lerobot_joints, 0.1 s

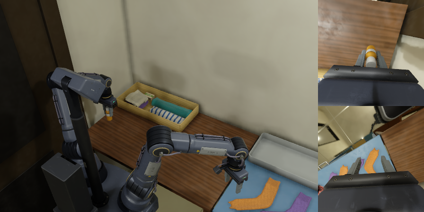R joints -3 0 -53 93 -14 72 -22, 265 -534 222, 1 0 -100, 42 91 0, 60. L joints 12 17 2 103 -24 61 2, 416 323 136, -4 0 -100, 0 100 0, 31. Torso joints 494. Base. Camera -607 -828 1376, 62 47 -63, 57 -82 -5
{"right_j1.pos": -3.2, "right_j2.pos": -0.2, "right_j3.pos": -52.5, "right_j4.pos": 93.2, "right_j5.pos": -13.6, "right_j6.pos": 71.6, "right_j7.pos": -21.8, "right_grip.pos": 55, "left_j1.pos": 12.1, "left_j2.pos": 17.1, "left_j3.pos": 1.7, "left_j4.pos": 102.5, "left_j5.pos": -23.6, "left_j6.pos": 61.1, "left_j7.pos": 1.6, "left_grip.pos": 28, "t1.pos": 493.6, "forward.pos": 0.0, "left.pos": 0.0, "turn_left.pos": 0.0}

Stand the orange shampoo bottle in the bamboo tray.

{"right_j1.pos": -3.2, "right_j2.pos": -0.1, "right_j3.pos": -52.5, "right_j4.pos": 93.2, "right_j5.pos": -13.5, "right_j6.pos": 71.6, "right_j7.pos": -21.8, "right_grip.pos": 55, "left_j1.pos": 11.9, "left_j2.pos": 21.1, "left_j3.pos": 4.7, "left_j4.pos": 96.9, "left_j5.pos": -24.4, "left_j6.pos": 63.8, "left_j7.pos": 4.2, "left_grip.pos": 26, "t1.pos": 493.6, "forward.pos": 0.0, "left.pos": 0.0, "turn_left.pos": 0.0}
